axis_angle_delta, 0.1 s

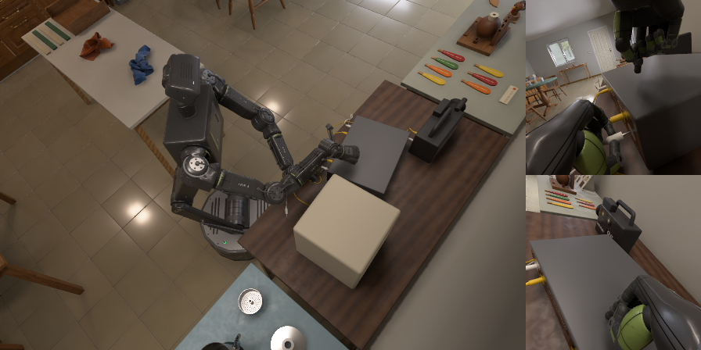R 655 -17 125, -1 24 -97, 100 3 0, 0, tips 21 44 80, 17 47 124, 6 44 75, -10 41 66, -22 39 60. L 549 -17 31, 51 7 -86, -47 -81 -34, 0, tips 18 -35 106, 19 -56 108, 6 -45 63, -11 -44 55, -22 -42 50. Base. Camera 445 -843 1501, -12 48 -87, 99 0 -14

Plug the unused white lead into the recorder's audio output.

right position: 0.0 0.0 0.0; thumb: 0.0 0.0 0.0; index: 0.0 0.1 0.0; middle: 0.0 0.0 0.0; ring: 0.0 0.0 0.0; little: 0.0 0.0 0.1
left position: 0.2 -0.1 0.1; rotation: 0.08 0.12 0.99 0.5; gripper: 0.0; thumb: 0.1 -1.3 -0.7; index: 0.3 1.4 -0.8; middle: 0.0 0.0 0.0; ring: 0.0 0.0 0.0; little: 0.0 0.0 0.0
base: 0.0 0.0 0.0
